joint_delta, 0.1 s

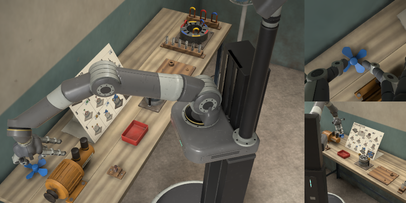R joints 1 63 -9 66 -25 58 155, 751 -138 77, 1 -26 -96, -98 -19 4, 38, tips 0 -32 176, 30 125 156, 0 29 178, -30 125 157. Torso joints 829. Base. Camera 516 1067 1442, -17 -71 -68, -97 24 -1

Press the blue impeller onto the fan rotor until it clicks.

R500498500505502493503500t500500500i500499500m500500500r500500500 B500500500
